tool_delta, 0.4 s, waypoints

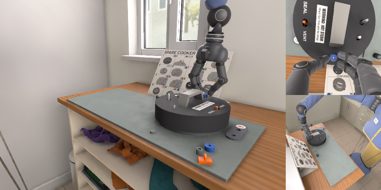R 244 169 671, -6 100 5, -73 -8 67, 22, tips 0 -23 176, 15 22 178, -15 22 178. Base. Camera 278, 0 27 96, 100 1 0

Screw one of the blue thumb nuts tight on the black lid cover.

R497501500493509416499t500500500i500500500m500499500 B500500500
